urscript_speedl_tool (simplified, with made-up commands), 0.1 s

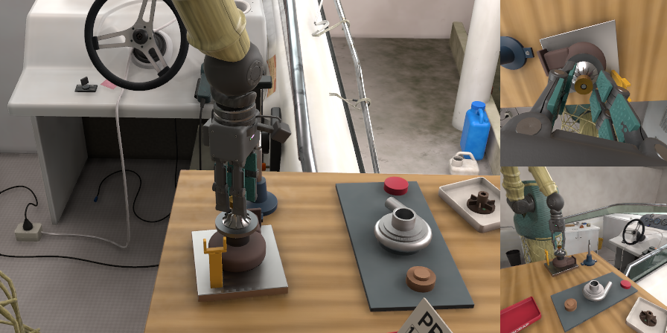R -22 627 889, 1 100 0, -37 0 -93, 33. Base. Camera 1597, 0 54 84, 100 0 0

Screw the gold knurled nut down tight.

speedl(in_tool([-0.005, 0.003, 0.001, 0.03, 0.00, -2.07]), a=5)
rq_move(180)
set_base([0.000, 0.000, 0.00])
